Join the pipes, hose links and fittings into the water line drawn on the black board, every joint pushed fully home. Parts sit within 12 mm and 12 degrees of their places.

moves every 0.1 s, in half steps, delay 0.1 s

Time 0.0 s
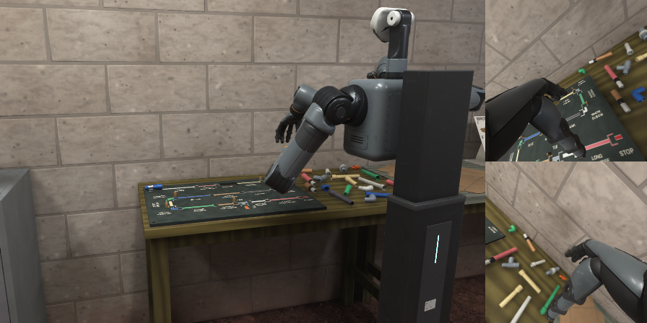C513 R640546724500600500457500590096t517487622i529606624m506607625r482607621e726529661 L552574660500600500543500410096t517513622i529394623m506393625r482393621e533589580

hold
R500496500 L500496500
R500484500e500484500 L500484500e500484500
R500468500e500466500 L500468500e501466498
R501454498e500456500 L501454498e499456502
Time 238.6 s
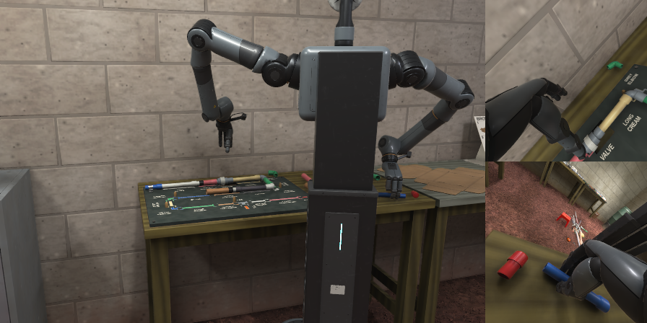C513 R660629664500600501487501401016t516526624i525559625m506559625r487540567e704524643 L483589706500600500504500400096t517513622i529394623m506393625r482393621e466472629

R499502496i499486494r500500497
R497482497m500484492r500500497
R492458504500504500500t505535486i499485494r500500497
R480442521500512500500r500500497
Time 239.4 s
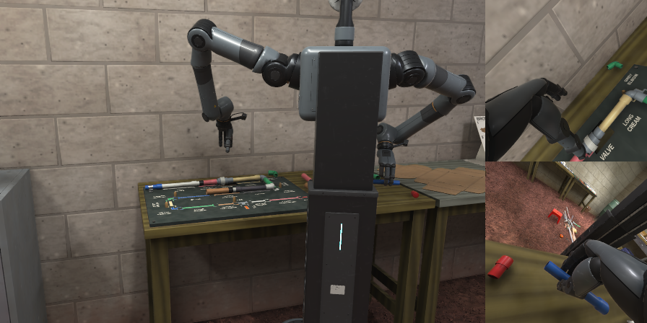C513 R652616670500600500474501404013t516529624i525559624m506559625r487541559e705520644 L483588706500600500504500400096t517513622i529394623m506393625r482393621e466472629

R445490548499532502500r500501499
R448496545500530500500
R457498538500526500500
R475498523502514501500
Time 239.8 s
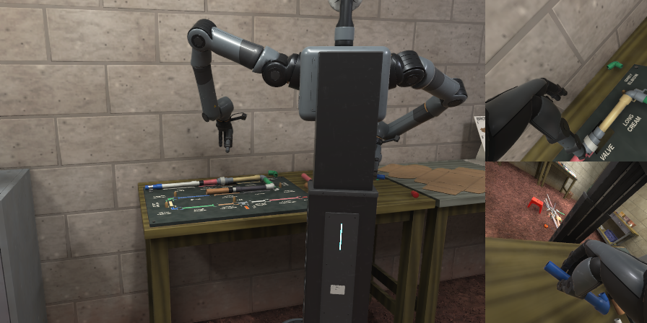C513 R640613680501600500451500413013t516529624i525559624m506558625r487542557e700524650 L483588707500600500504500400096t517513622i529394623m506393625r482393621e466472629

R494500506502504501500
hold
hold
hold
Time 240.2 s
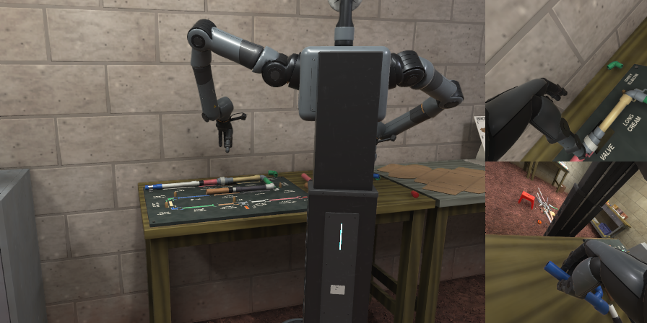C513 R637613683500600500446500416013t516529624i525559624m506559625r487542557e699525651 L483589706500600500504500400096t517513622i529394623m506393625r482393621e466472629

hold
B498500502
B492500510
B484500522
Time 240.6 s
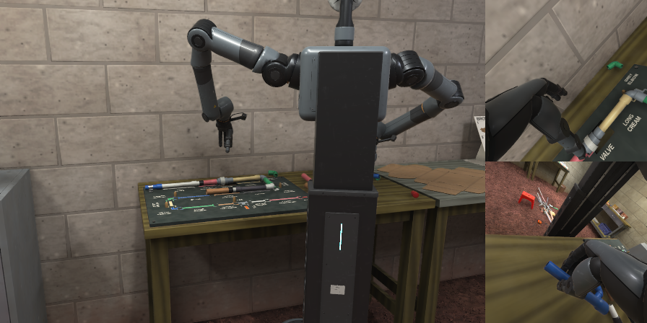C513 R637613683500600500446500416013t516529624i525559624m506559625r487542557e699525651 L483589706500600500504500400096t517513622i529394623m506393625r482393621e466472629

R498498495 L498498493 B476499535
L495498490 B468499545
R496496494 B461498552
L499498496 B455498559
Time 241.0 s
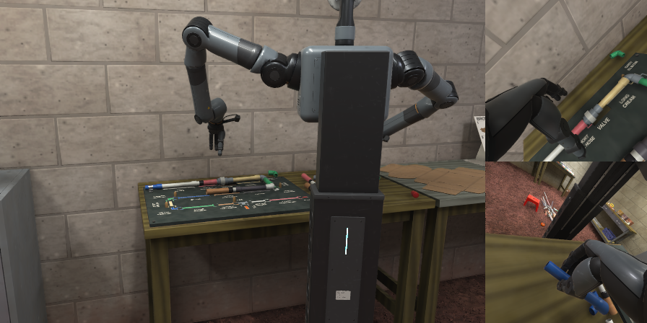C513 R628613678500600500454500411013t516529624i525559624m506558625r487542557e693525651 L472589686500600500513500401096t517513622i529394623m506393625r482393621e463472608

B451497567
R501500498 B447496572
L501498496 B444496575
B442496576
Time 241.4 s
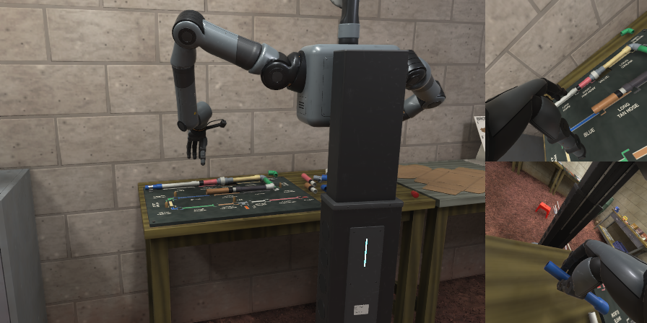C513 R610613663500600500473500404013t516529624i525559624m506558625r487542557e679525651 L456589640500600500533500406096t517513622i529394623m506393625r482393621e463472561

B442496576
B443496576
B446496572
B450496566
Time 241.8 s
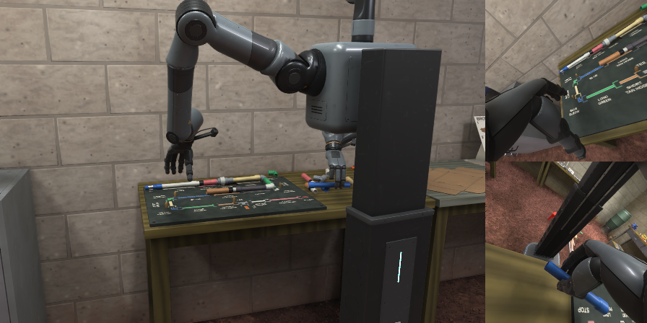C513 R594613641500600500496500400013t516529624i525559624m506558625r487542557e664525646 L450589582500600500554500416096t517513622i529394623m506393625r482393621e475472508

L501500504 B453497560
B459497552
R501500503 B466498544
L501500504 B473498535
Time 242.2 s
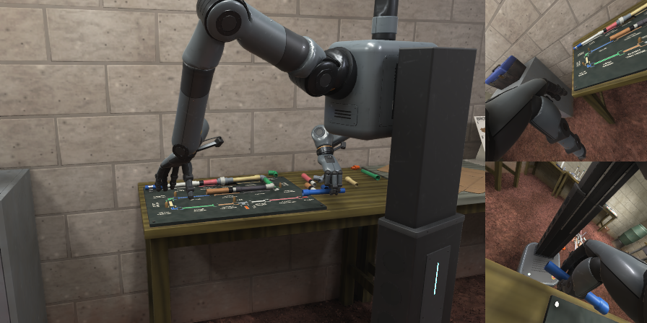C513 R585613621500600500515500401013t516529624i525559624m506558625r487542557e653525639 L455588536500600500569500428096t517513622i529394623m506393625r482393621e494472468

R501502504 B481499523
B489499512
R500502506 L497502508 B498499504
B507499505
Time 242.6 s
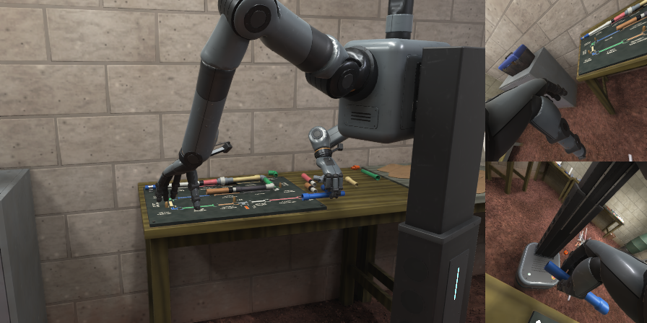C513 R584612612500600501523501403013t516529624i525559624m506559625r487542557e649525636 L460588517500600500575500434096t517513622i529394623m506393625r482393621e504472452

B517499511
B526500520
L496502501 B535500528
B543501533
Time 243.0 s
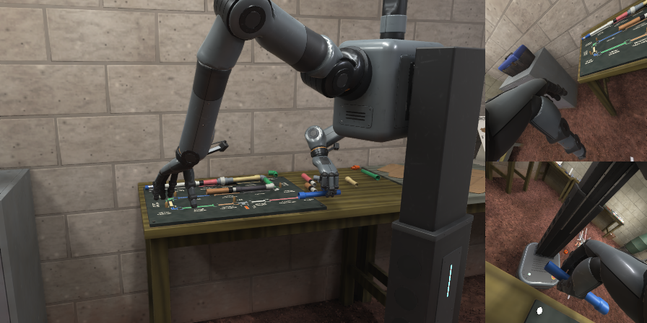C513 R579612617500600500524501403013t516529624i525559624m506558625r487542557e644525641 L456588521500600500576500435096t517513622i529394623m506393625r482393621e501472456

B550502534
B557502537
B562502538
B565503539
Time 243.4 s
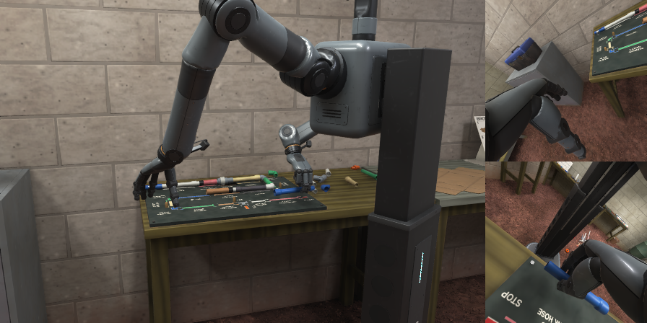C513 R555612630500600500533500406013t516529624i525559624m506558625r487542557e618525660 L442588522500600500581500442096t517513622i529394623m506393625r482393621e493472462

B567503542
B567504541
B567504539
B565503537
